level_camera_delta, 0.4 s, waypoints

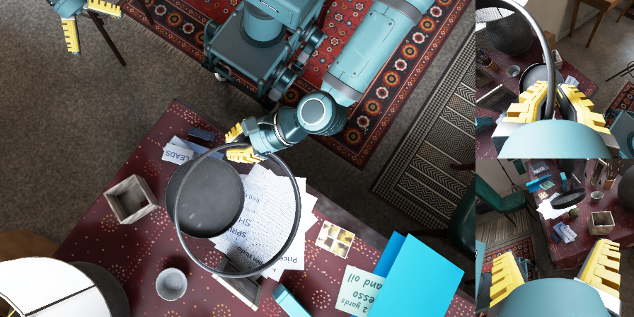R -310 699 413, 59 55 -59, -73 6 -68, 87. L -9 675 150, -77 62 -16, -10 14 99, 3. Camera 1064, 0 98 19, 100 0 0

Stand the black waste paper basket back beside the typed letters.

R500500500 L589568479480494459497
